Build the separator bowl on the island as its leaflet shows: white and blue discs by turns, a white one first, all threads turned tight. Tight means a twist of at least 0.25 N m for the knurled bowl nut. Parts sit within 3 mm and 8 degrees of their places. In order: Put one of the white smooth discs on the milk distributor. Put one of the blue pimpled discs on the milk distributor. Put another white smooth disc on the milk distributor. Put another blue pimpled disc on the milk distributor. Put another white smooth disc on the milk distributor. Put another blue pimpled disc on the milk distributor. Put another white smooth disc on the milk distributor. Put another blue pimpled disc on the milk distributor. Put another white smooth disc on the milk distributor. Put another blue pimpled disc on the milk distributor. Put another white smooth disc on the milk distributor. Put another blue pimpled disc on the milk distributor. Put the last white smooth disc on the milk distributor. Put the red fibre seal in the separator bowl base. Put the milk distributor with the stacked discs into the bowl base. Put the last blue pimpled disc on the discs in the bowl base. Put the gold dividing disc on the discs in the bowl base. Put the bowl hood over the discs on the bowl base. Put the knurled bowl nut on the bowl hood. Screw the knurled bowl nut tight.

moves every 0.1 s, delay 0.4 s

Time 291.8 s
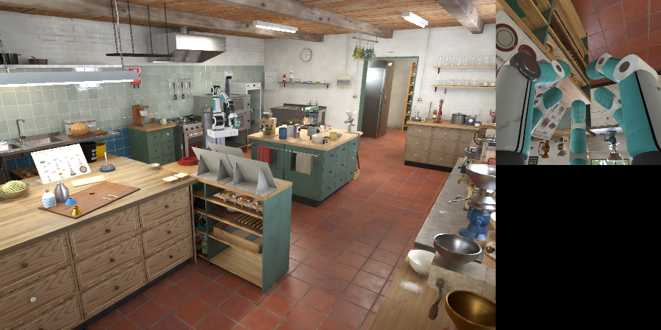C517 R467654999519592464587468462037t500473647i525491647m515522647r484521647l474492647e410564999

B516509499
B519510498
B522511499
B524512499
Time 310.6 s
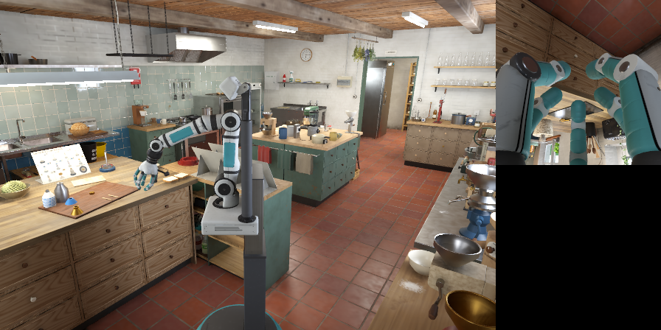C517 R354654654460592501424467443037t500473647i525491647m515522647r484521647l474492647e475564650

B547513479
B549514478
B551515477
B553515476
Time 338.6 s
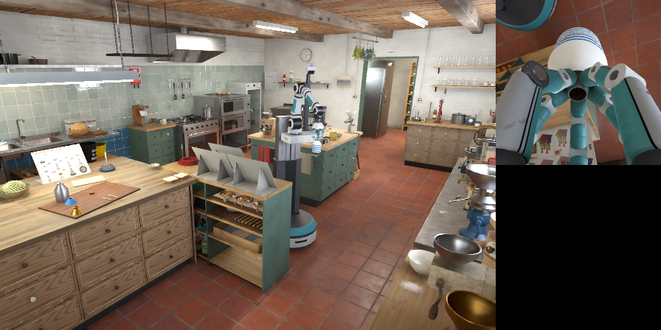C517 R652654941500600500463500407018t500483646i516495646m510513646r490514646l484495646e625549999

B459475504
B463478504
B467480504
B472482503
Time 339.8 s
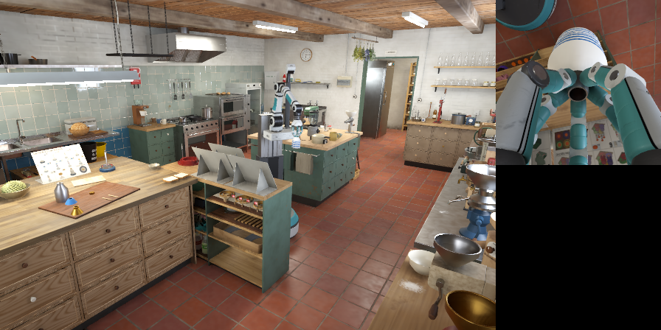C517 R614653977500600500466500406018t500483646i516495646m510513646r490514646l484495646e582549999

B483490502
B478486502
B473483503
B469481503
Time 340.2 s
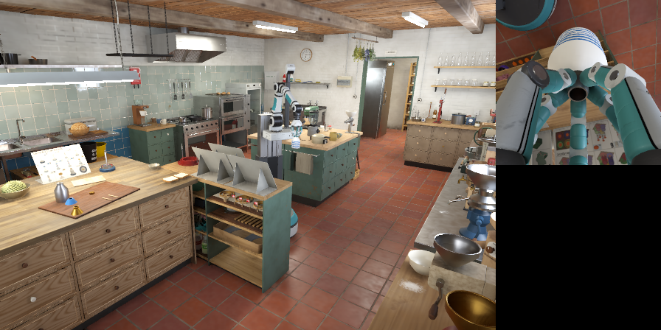C517 R613654978500600501467500406018t500483646i516495646m510513646r490514646l484495646e580549999

B465479504
B460476505
B456474505
B453472505
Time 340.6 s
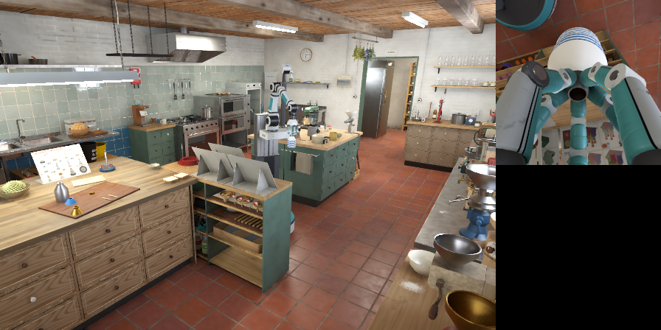C517 R603654986500600500467500406018t500483646i516495646m510513646r490514646l484495646e571549999

B450470505
B448468505
B445466506
B443465507
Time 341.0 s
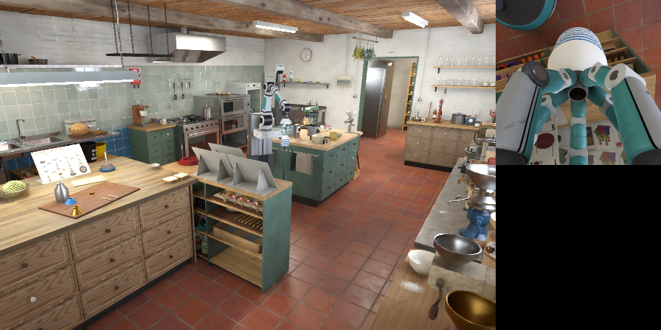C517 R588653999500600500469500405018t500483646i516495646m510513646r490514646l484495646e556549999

B441464506
B440463506
B440463507
B439463507
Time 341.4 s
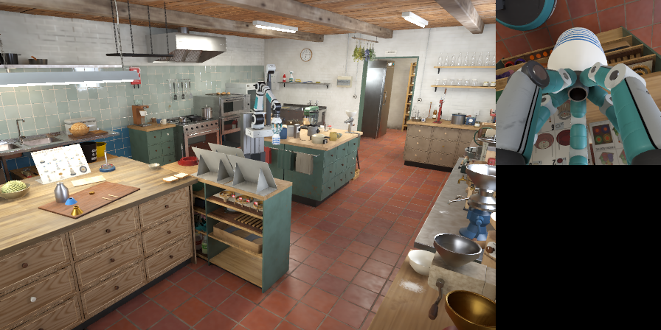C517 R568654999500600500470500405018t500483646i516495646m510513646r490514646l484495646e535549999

B439463506
B440463506
B441464507
B442464507
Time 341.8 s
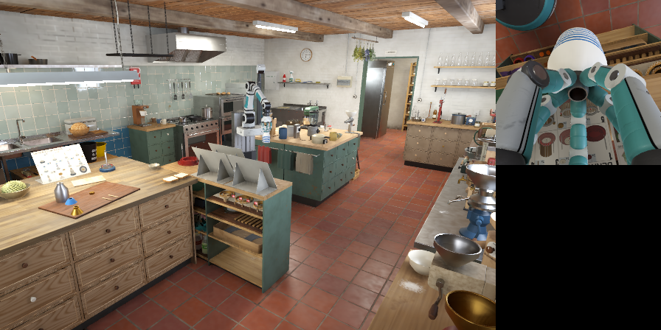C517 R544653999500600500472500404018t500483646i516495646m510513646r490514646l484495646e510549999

B443465506
B446467506
B449469506
B452471505
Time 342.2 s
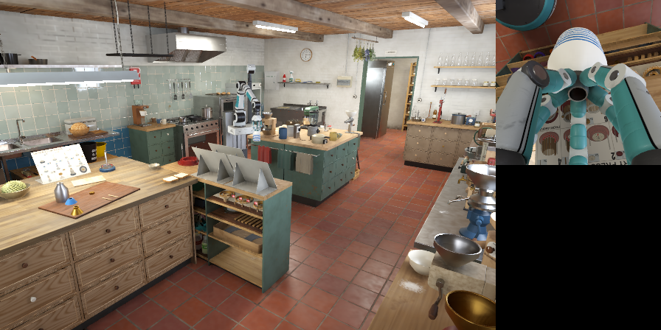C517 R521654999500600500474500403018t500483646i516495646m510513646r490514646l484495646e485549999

B455473504
B458475504
B462477504
B466479504
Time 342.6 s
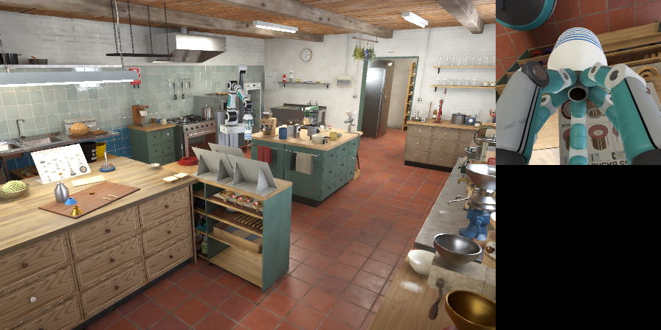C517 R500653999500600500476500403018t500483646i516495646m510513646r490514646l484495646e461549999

B471482504
B476485503
B481488502
B485491501
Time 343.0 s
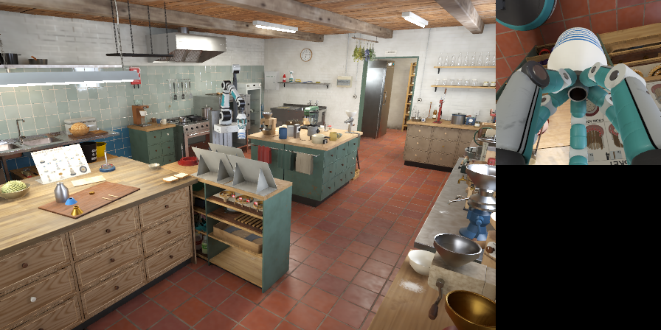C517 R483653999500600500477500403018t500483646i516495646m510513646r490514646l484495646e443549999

B490494501
hold
B498499500
B497498501
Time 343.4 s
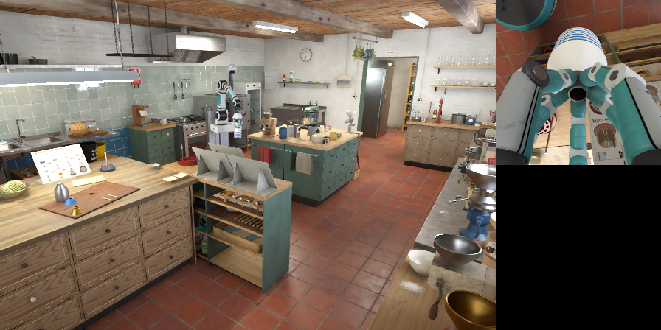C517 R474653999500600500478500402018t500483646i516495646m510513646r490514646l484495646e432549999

B495496502
B493494503
B490492503
B488490504
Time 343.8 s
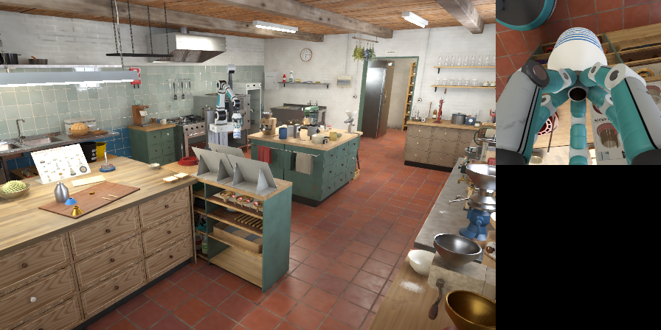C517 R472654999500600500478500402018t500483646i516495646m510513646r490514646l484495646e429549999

B486488505
Rt500518489i481504489l520509487 B484486506
B481485507
B479483507
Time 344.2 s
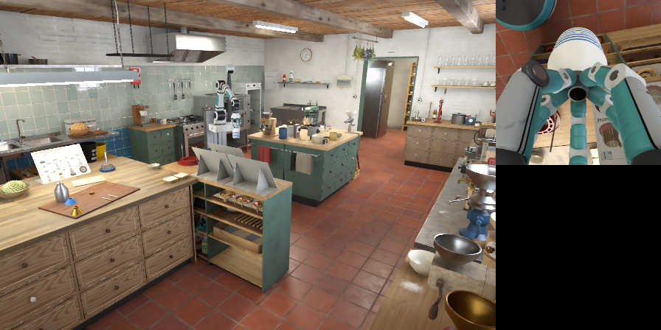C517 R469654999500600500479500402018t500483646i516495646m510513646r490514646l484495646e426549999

B477481508
B475479509
B472477510
B470476510
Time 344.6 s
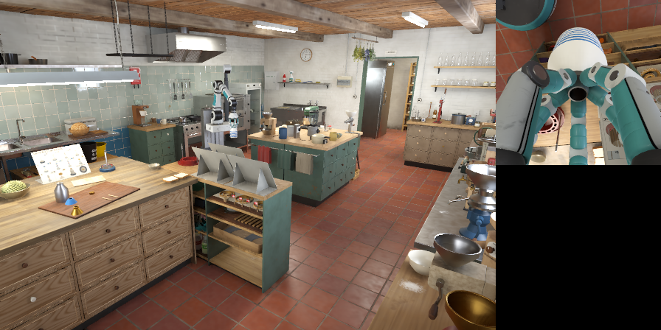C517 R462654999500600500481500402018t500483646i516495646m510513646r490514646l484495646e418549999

B469474511
B467473512
B465471513
B464469513
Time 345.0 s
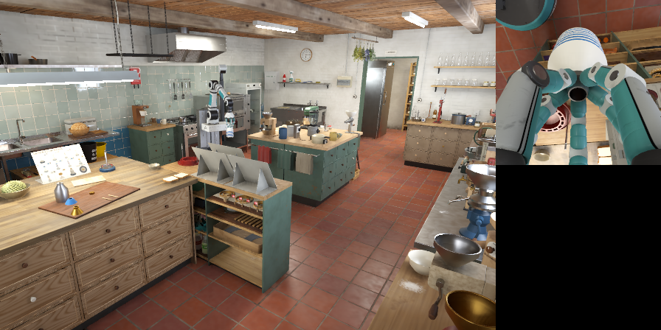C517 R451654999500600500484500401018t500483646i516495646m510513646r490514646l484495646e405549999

B462468513
B460467514
B459465515
B457464515
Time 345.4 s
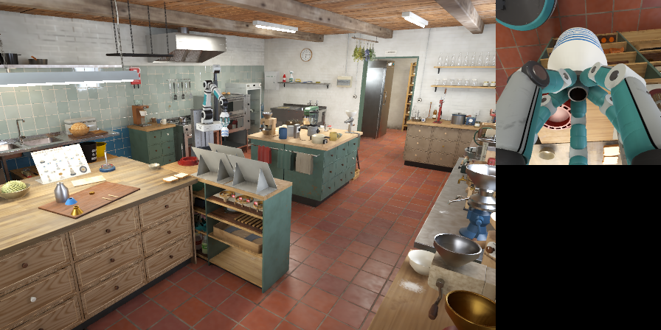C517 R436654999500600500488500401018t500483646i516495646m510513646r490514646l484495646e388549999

B456463516
B455462516
B453461517
B452460517
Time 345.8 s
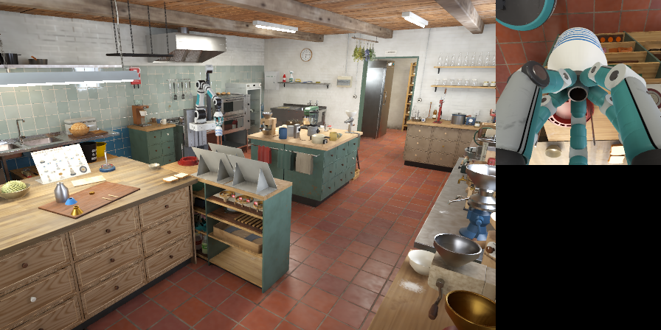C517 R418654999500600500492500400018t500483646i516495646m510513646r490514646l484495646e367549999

B452459517
Rm487483487l520507487 B451458518
B449457518
B449457518
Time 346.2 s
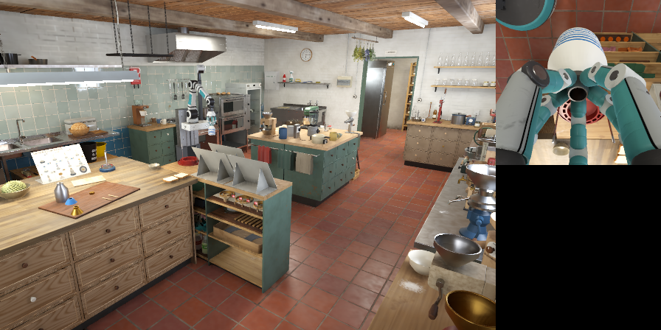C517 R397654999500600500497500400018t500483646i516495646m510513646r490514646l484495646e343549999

B448457519
B448456519
B447455519
B447455519
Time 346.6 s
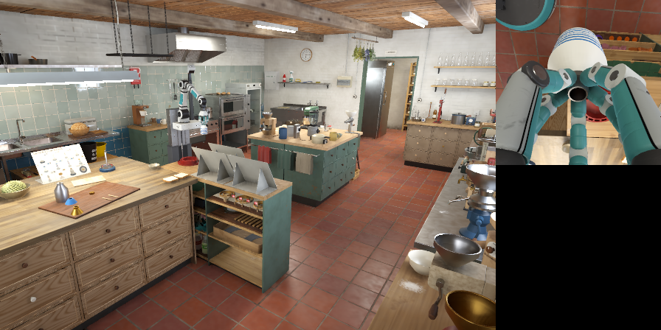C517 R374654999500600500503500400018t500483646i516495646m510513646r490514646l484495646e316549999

B447455519
B447455519
B446455519
B446455519
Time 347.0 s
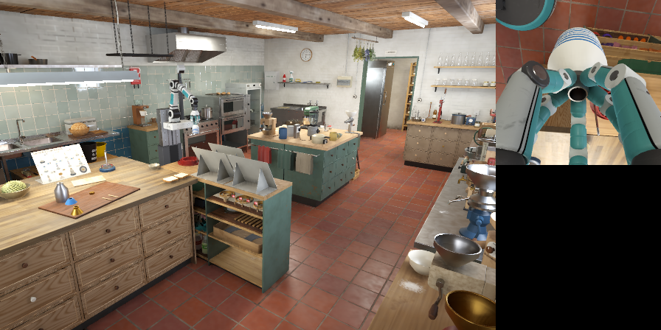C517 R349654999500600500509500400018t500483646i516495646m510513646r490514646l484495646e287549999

B447455519
B448456519
B448456519
B448456519
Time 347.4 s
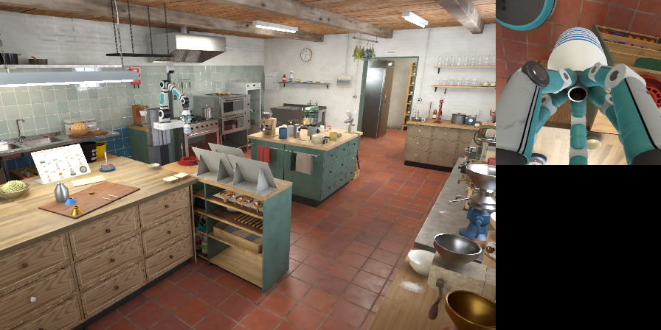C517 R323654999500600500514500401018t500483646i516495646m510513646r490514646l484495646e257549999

B448456518
B449457518
B450458518
B451459518
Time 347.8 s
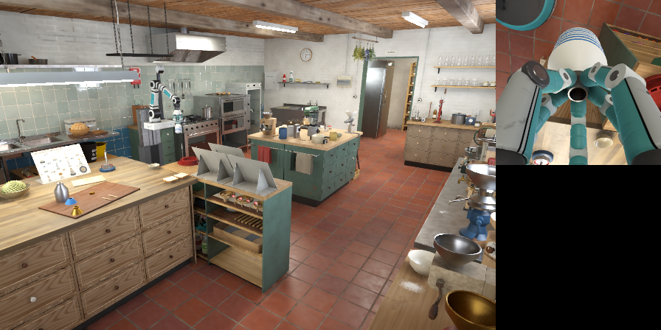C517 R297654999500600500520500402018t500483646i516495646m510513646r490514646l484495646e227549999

Ri481503489r510481487l520509487 B452460517
B453460517
B454461516
B455462516
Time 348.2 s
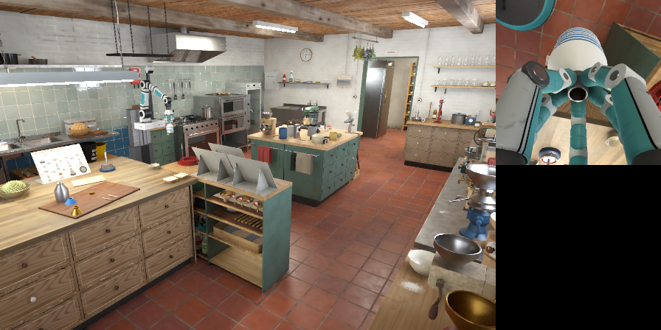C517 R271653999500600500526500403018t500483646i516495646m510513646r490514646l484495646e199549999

B456464516
B458465515
B460466514
B461467514
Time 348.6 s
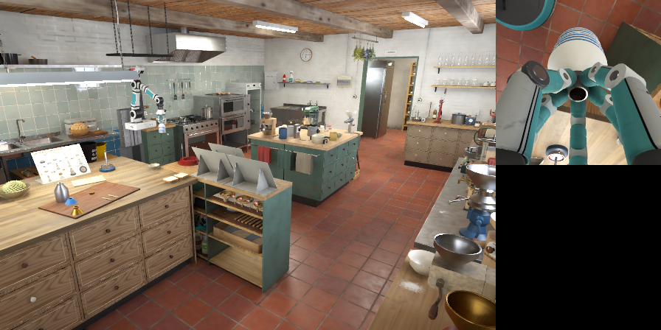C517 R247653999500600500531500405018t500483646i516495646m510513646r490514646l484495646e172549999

B462469514
B464470513
B466472512
B468473511
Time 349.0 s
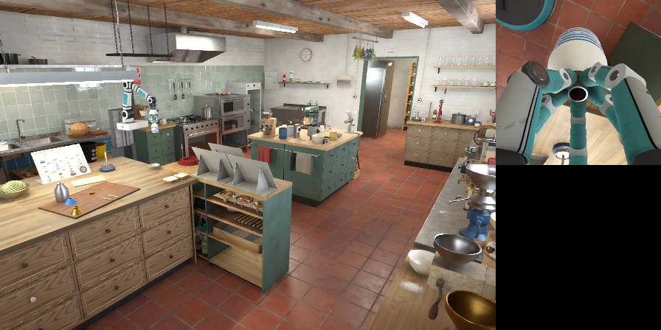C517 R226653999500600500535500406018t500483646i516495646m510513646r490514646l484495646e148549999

B470475511
B472476510
B474478509
B476480509
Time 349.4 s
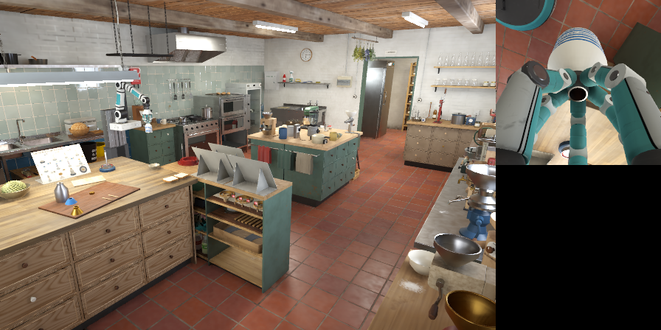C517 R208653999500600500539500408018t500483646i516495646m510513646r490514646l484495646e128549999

B478482508
B480484507
B482485506
B484487505
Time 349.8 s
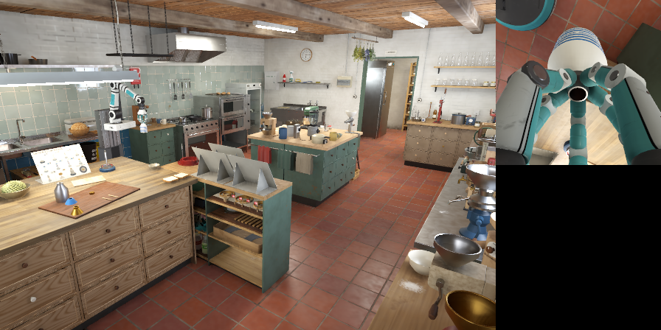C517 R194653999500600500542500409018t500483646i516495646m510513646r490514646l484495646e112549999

B486489505
B489491504
B492493503
B494495502
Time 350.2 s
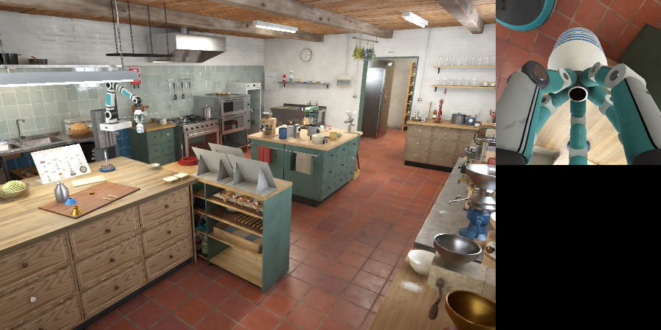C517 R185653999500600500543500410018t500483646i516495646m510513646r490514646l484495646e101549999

B496497501
Rt501518489m488482487r511482487
hold
hold
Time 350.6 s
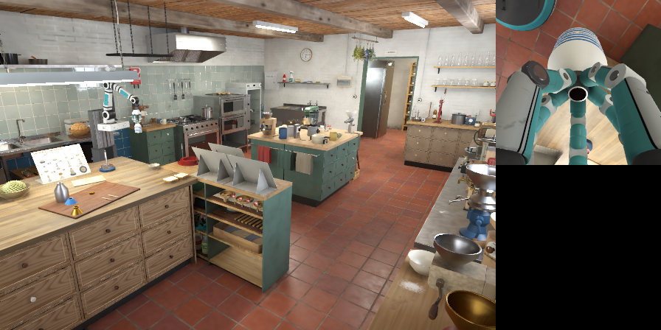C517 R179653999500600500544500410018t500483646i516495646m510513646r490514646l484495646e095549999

B501498498
B504492493
B508482485
B513472477
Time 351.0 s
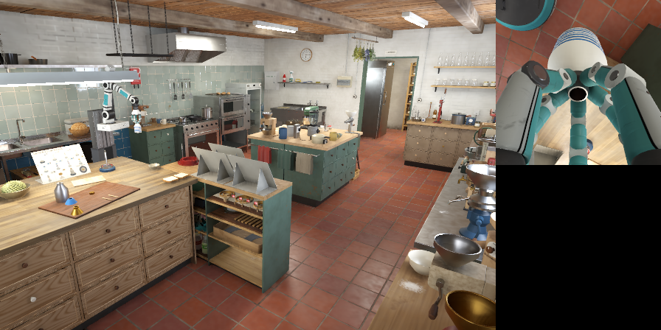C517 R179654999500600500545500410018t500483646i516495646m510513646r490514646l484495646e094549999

B517464469
B520456462
B523450457
B525445453
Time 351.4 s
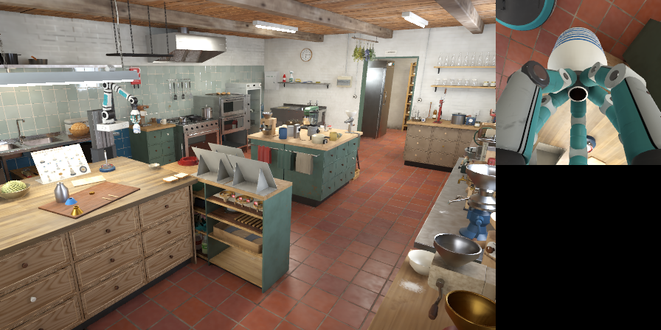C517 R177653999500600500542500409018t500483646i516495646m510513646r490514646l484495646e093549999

B525442450
B526440449
Rt501518489m487483487l520507487 B526440449
B525442451
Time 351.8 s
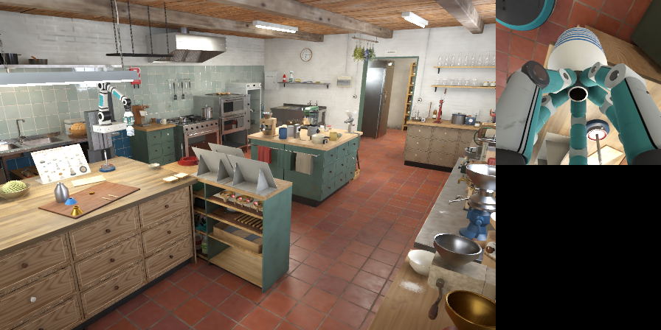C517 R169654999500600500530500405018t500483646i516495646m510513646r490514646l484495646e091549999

B524446454
B522452458
B519459463
B515466470
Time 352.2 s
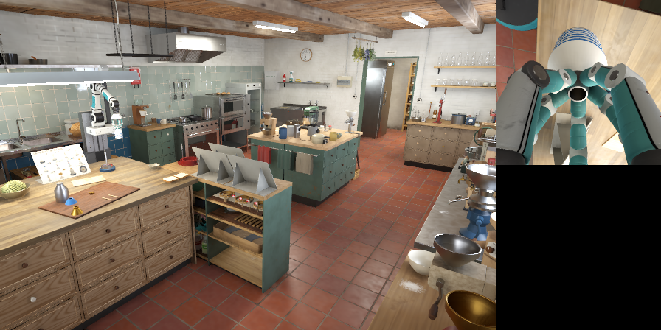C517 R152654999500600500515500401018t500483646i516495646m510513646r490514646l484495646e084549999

B512475478
B508484486
hold
hold
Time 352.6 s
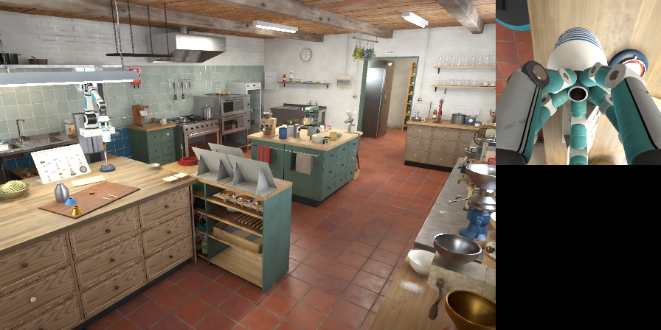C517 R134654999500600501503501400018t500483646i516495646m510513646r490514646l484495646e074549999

hold
hold
hold
hold
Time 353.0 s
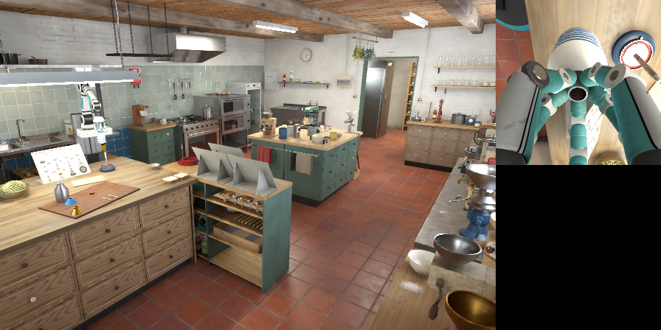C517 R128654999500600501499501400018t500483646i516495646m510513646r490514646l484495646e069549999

hold
hold
hold
R505498489
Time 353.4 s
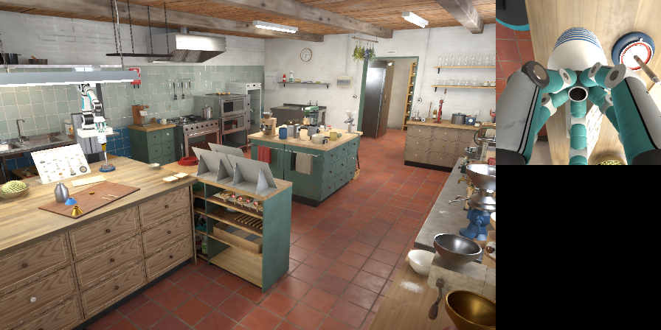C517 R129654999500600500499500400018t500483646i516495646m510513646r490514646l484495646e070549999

R511498475
R517499464
R521499458
R522499455
R522499456
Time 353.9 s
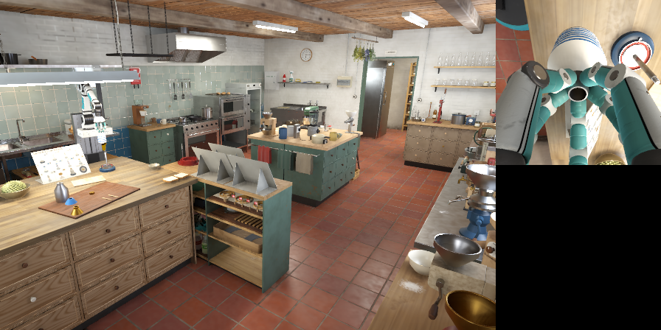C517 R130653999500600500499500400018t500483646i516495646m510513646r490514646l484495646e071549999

R522498456
R522498456
R521501457
R519505460
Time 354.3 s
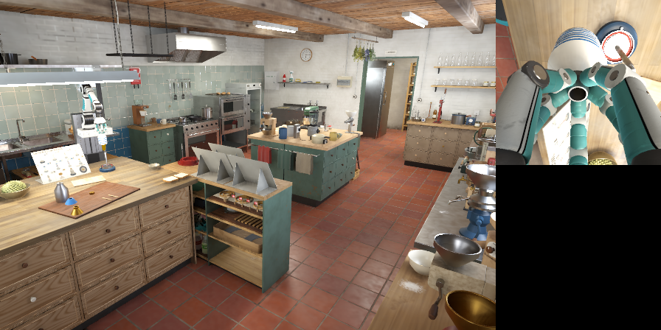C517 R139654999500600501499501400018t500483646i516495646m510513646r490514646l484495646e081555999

R513516473
R506526486
R501528496
R499523500t501518489m488482487l519509488
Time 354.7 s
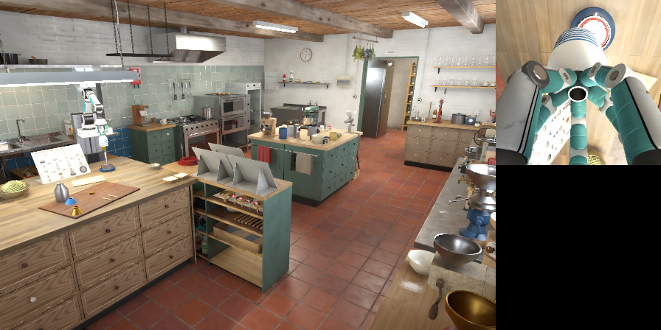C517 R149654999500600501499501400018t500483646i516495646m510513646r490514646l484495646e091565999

R499513501
R499503501499500500500
hold
hold
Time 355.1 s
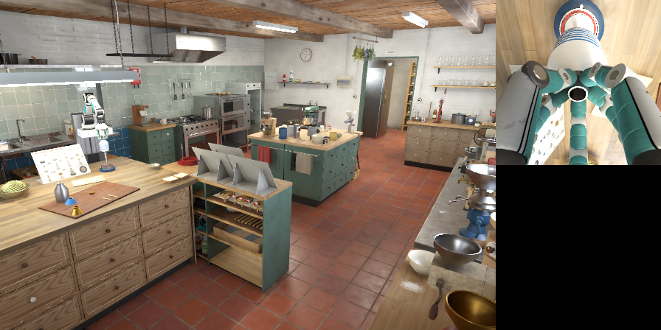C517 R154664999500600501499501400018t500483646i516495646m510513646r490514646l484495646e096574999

hold
R499505500
R499512500
R499520500t501518489l520507488
